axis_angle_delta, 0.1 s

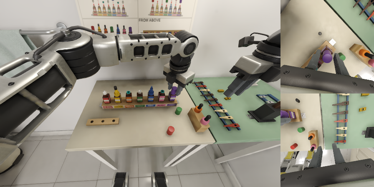R 349 -319 171, 0 0 -100, 21 -98 0, 30. L 445 -161 93, 9 -14 -99, -84 -54 0, 39. Base. Head 0 45. Camera 122 -1 393, 71 0 -71, 0 -100 0

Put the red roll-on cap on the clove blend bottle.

right position: 0.0 0.0 0.1; rotation: -0.34 -0.89 0.30 0.1
left position: -0.1 0.1 0.9; rotation: -0.77 -0.58 0.27 0.2
base: 0.0 0.0 0.0
